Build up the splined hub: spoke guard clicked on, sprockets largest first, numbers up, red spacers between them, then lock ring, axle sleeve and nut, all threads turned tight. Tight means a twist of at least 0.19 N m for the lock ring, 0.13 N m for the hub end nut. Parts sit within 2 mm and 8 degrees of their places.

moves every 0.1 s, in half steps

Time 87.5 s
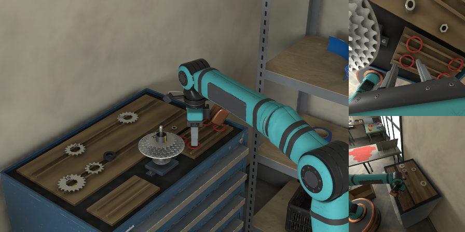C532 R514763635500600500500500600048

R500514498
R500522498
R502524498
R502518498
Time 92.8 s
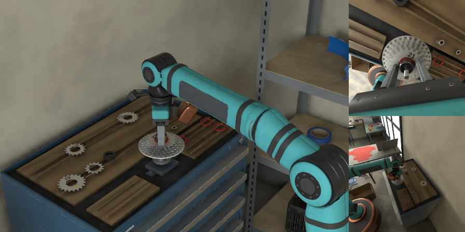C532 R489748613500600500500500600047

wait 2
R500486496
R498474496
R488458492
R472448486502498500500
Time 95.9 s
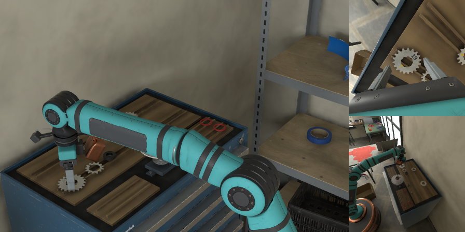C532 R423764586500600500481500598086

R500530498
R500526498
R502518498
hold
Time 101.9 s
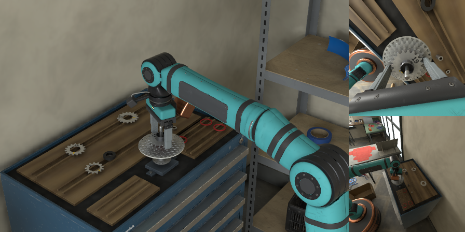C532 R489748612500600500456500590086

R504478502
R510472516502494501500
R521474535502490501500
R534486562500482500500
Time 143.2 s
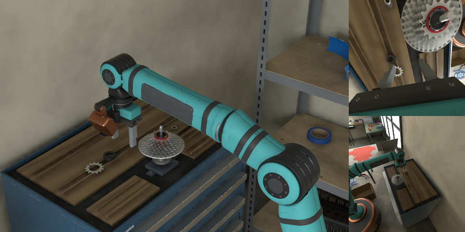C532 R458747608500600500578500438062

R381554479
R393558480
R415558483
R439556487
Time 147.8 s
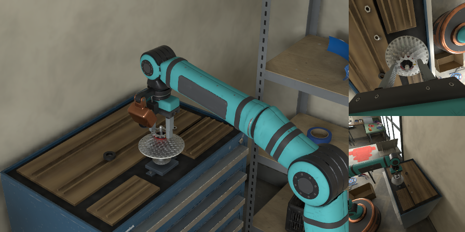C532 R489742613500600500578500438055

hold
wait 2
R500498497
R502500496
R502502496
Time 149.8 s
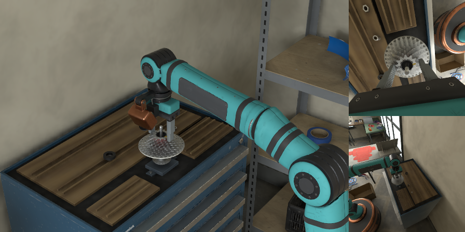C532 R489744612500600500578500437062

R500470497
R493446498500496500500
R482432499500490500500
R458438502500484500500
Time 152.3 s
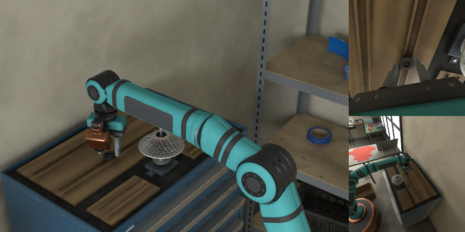C532 R448765618500600500598500478044

R502514498
hold
hold
hold
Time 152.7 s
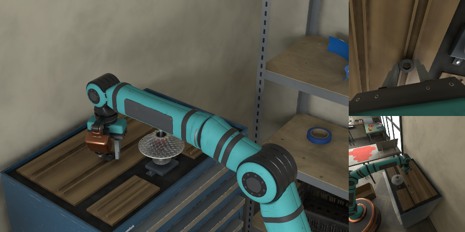C532 R448767618500600500598500478044

R502496498500500500460
R502496498500500500460
R502498498500500500462
hold
R502492498
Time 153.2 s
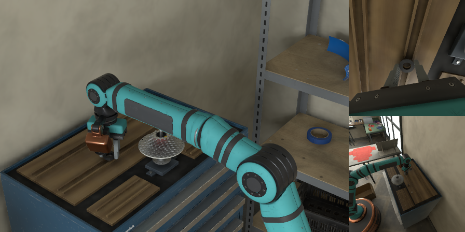C532 R448767618500600500598500478038

R503480497
R512462497500496500500
R525442494500492500500
R547420492500486500500
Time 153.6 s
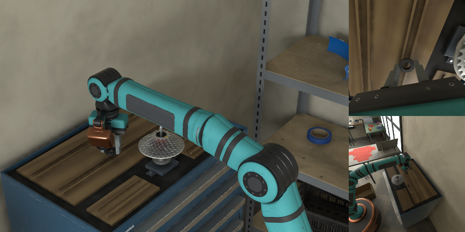C532 R450761618500600500598500480038

R569406488500478500500
R587398486500474500500
R597396485502470500500
R603398485502470500500
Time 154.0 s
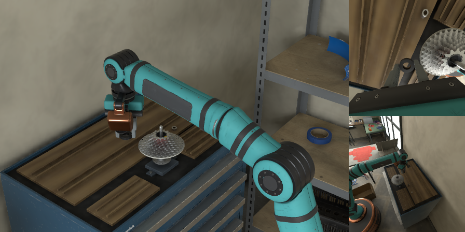C532 R464744616499600500600501495038

R607404483500468498500
R608416484500470498500
R602434484500470498500
R587458486500470500500
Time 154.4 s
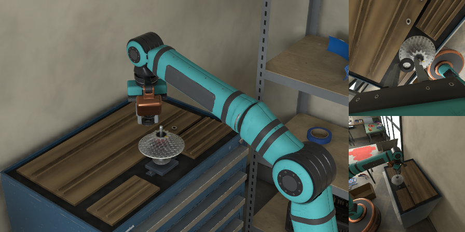C532 R481732614500600500599500513038

R570488488500468500500
R548520491500468498500
R528544493500468498500
R511552497500472498500
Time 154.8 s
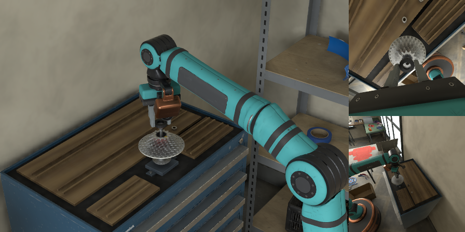C532 R488734612500600500596500529038

R503544497500478500500
R501528496500484500500
hold
hold
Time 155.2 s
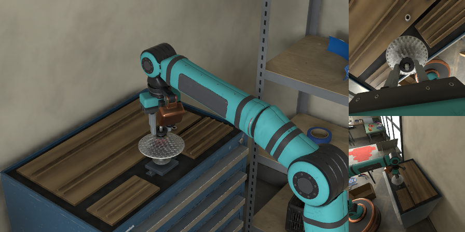C532 R489740612500600500592500539038

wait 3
R503498499
R503500497
R503502497
R502504496
R501504498
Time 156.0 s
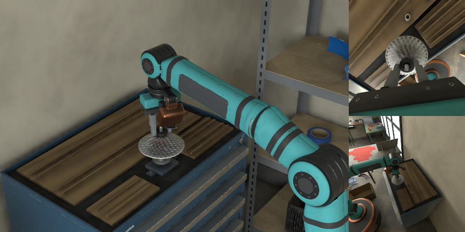C532 R489741612500600500592500540038

R501504498
hold
hold
R502498496502524501500
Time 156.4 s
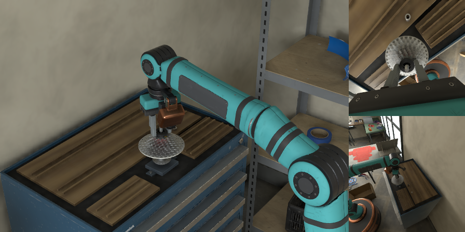C532 R489742612500600500592500540038

R502498496502552501500
R501498496500588500500
R503498497500612500500
R502498498500630500500
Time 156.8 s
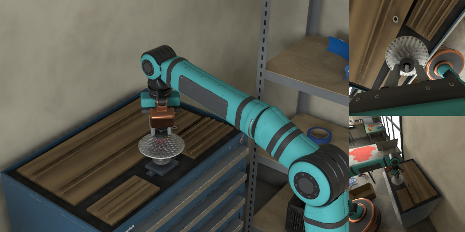C532 R489742612500600500600500500038

R502498498500636500500
R502498498500638500500
R501498497500638500500
R502498496500638500500
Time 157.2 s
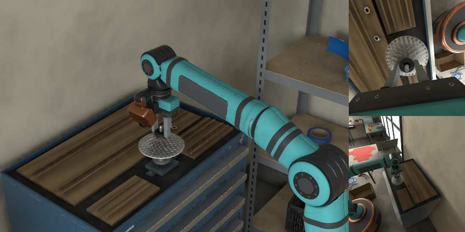C532 R489742612500600500570500429038

R503498497500640500500
R502498497500640500500
R503498497500640500500
R503498496500638500500
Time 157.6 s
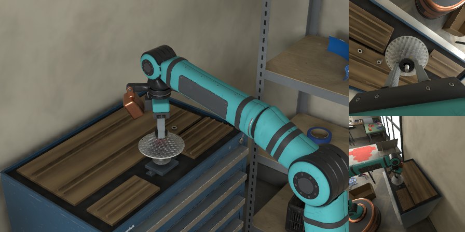C532 R489742612500600500498500400038

R502498496500638500500
R503498497500638500500
R503498497500640500500
R502498496500640500500
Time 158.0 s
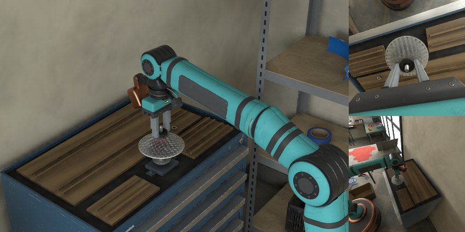C532 R489742613500600500427500431038

R503498497500640500500
R502498497500640500500
R501498496500638500500
R503498496500638500500
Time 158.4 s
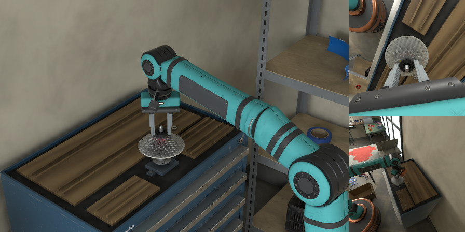C532 R489742613500600500400500505038

R502498496500638500500
R501498498500640500500
R503498496500640500500
R502498496500640500500
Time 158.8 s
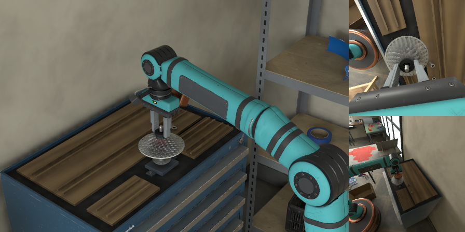C532 R489742613500600500427500568038

R503498497500638500500
R502498497500638500500
R501498496500636500500
R502498496500620500500
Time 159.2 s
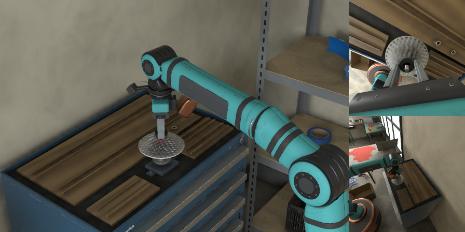C532 R489742612500600500507500600038

R502498498500596500500
R501498498500560500500
R501498497500530500500
hold
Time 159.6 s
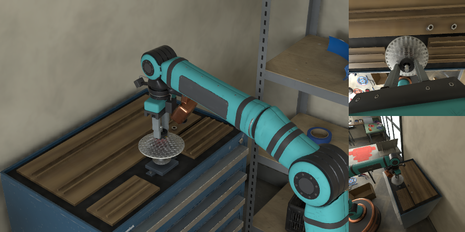C532 R489742612500600500548500588038

hold
hold
hold
R501498497500500500510
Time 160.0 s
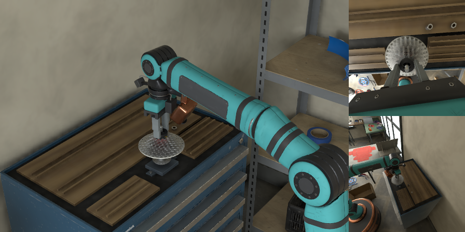C532 R489742612500600500549500587038

R501498497500500500508
hold
hold
R503496496500488500500
R503496496500464500500
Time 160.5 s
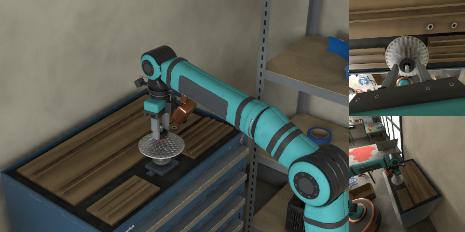C532 R489742612500600500548500588046

R503496496500432500500
R501498497500398500500
R501498497500376500500
R502498498500364500500
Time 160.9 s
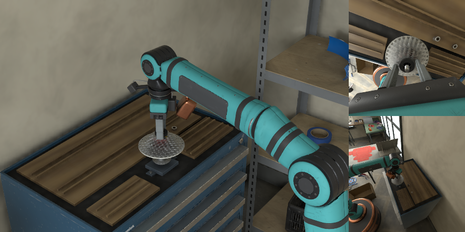C532 R489742612500600500500500600046

R502496498502360500500
R502496498502360500500
R502496496502360501500
R502498497500360500500
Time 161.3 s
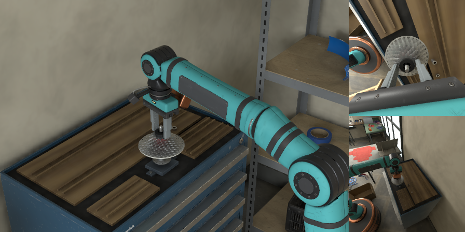C532 R489742612500600500428500570046

R503498497500360500500
R502498499500360500500
R501496497500360500500
R502496498500360500500
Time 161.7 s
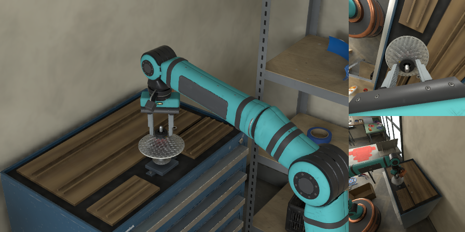C532 R489742613500600500400500496046

R502496496500358500500
R503498497500358502500
R502498496499360502500
R501498498500360500500
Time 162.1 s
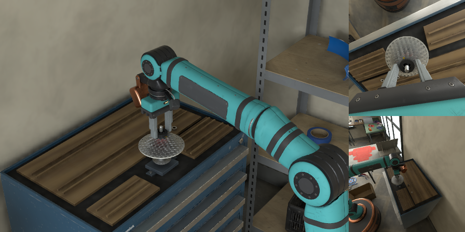C532 R489742612500600500434500425046

R502496499500360500500
R501496497500360500500
R501496497500360500500
R502498498500360500500
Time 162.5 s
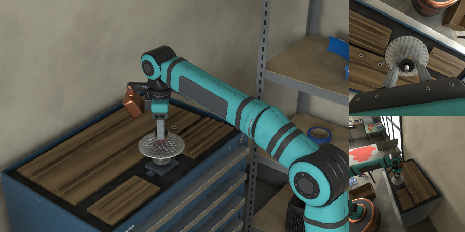C532 R489742612500600500508500400046

R502498498500370500500
R501498498500390500500
R502496496500420500500
R502496497500454500500
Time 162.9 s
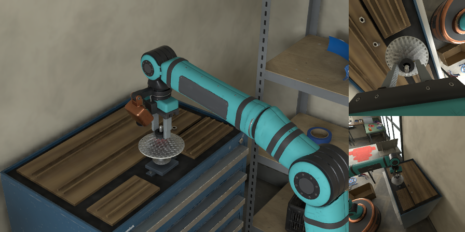C532 R489742612500600500564500423046

hold
hold
R500498497
hold
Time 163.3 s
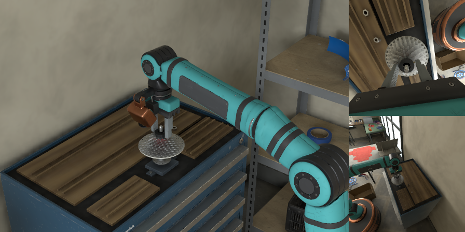C532 R489742612500600500574500433046

R500498497500500500460
R501496499500500500460
R503496497500500500462
hold
R503496497500514500500
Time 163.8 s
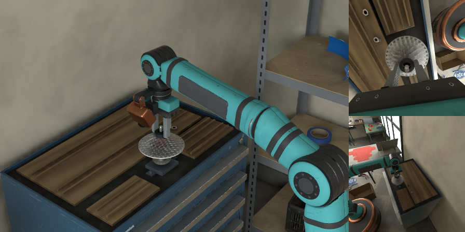C532 R489742612500600500574500433037

R503496497500538500500
R503496497500570500500
R503496497500602500500
R502496497500624500500
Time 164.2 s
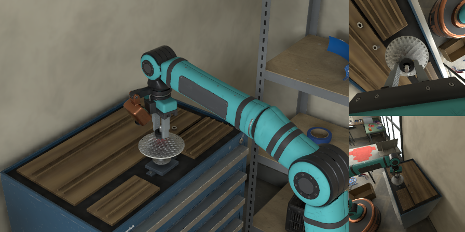C532 R489742612500600500549500413037

R502496497500636500500
R503496497500640500500
R503496496500642500500
R502496498500642500500
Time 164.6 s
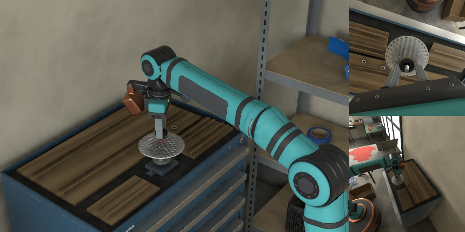C532 R489742613500600500473500404037

R503496497500642500500
R503496496500642500500
R502496496501642502500
R503496497500642500500
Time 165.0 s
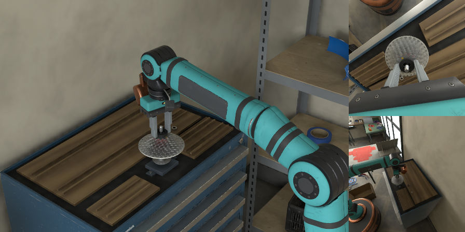C532 R489742613500600500417500445037

R502496496500640500500
R503496497500640500500
R502496496500640500500
R501496496500642500500
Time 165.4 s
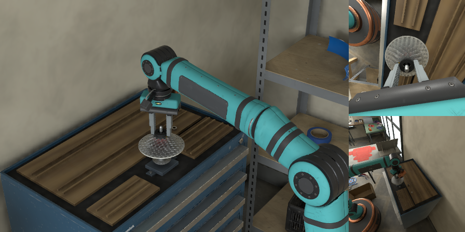C532 R489742613500600500405500532037

R501496497500642500500
R502496496500642500500
R502498496500640500500
R502496497500640500500
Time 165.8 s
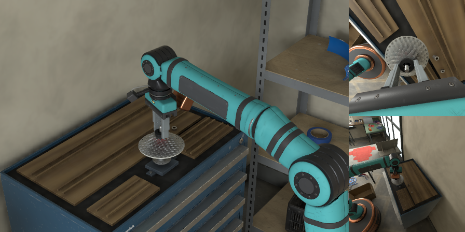C532 R489742613500600500458500591037

R502496496500640500500
R501496496500630500500
R502496496500610500500
R502496498500580500500
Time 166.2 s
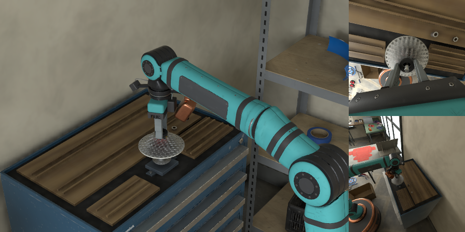C532 R489742612500600500524500597037

R501496497500546500500
hold
hold
hold
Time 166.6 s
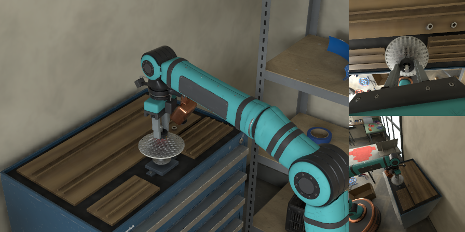C532 R489742612500600500549500587037

hold
R501496497500500500510
R501496497500500500509
hold
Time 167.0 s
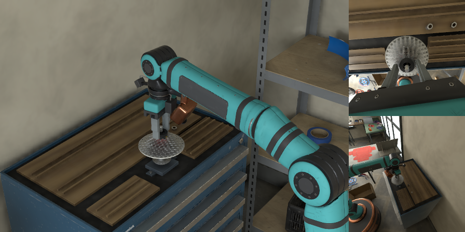C532 R489742612500600500549500587046

hold
R502498496500496500500
R502498496500476500500
R503498496500448500500
R502498499500414500500
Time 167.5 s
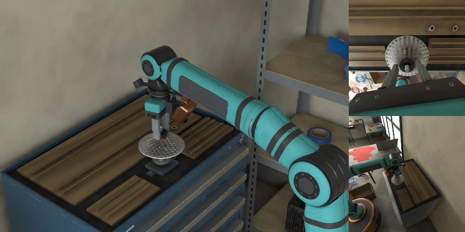C532 R489742612500600500543500590046

R502498499500386500500
R501498498500368500500
R502496496502362500500
R500496496502360500500
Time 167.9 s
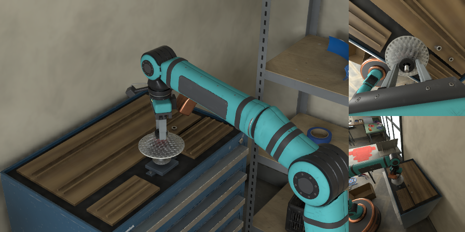C532 R489742612500600500471500596046

R501496496502360501500
R501498498500360500500
R501498498500360500500
R503496498500360500500
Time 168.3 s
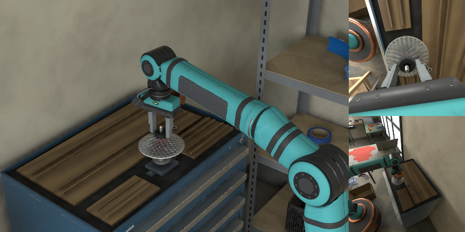C532 R489742612500600500411500545046

R503496496500358500500
R503496497500358500500
R502498498500360502500
R500498498500360502500
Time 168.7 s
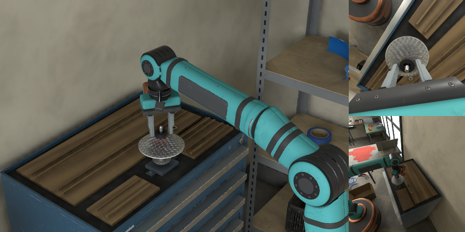C532 R489742612500600500406500467046

R501498498500360500500
R502496497500360500500
R503496497500360500500
R503496498500360500500
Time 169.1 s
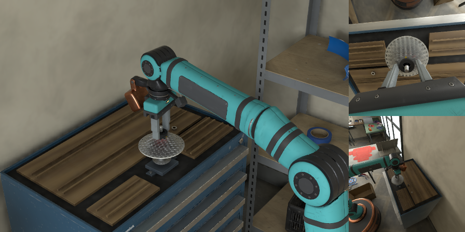C532 R489742612500600500450500413046

R501498497500358500500
R502498498500358500500
R500498498500362500500
R502496498500380500500
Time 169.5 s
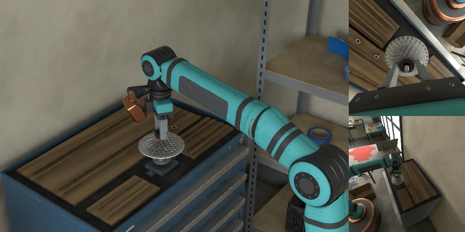C532 R489742612500600500538500407046

R501496498500404500500
R502496497500440500500
R503498497500470500500
hold
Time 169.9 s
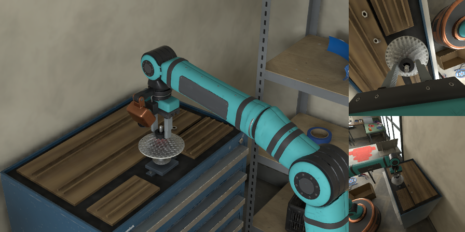C532 R489742612500600500573500432046

hold
hold
R500496497500500500460
R500496497500500500460
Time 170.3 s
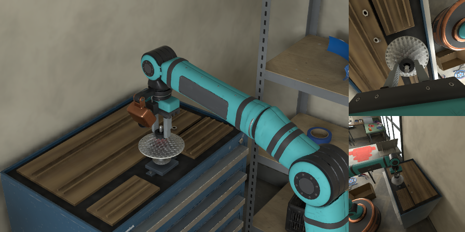C532 R489742613500600500574500432038

R502496496500500500462
hold
R502496496500504500500
R502496496500524500500
R502496496500552500500
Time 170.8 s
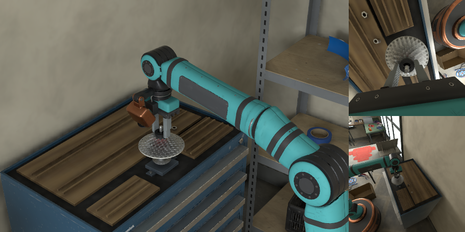C532 R489742613500600500569500428038

R501496496500586500500
R501496496500614500500
R502496497500632500500
R502496496500640500500
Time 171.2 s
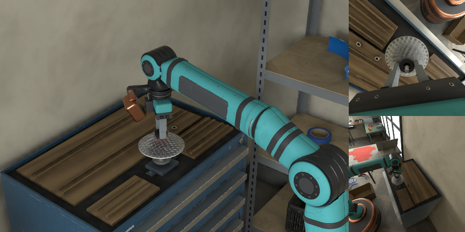C532 R489742613500600500513500401038

R501496496500642502500
R502496496500640502500
R502496498500640500500
R501496497500640500500
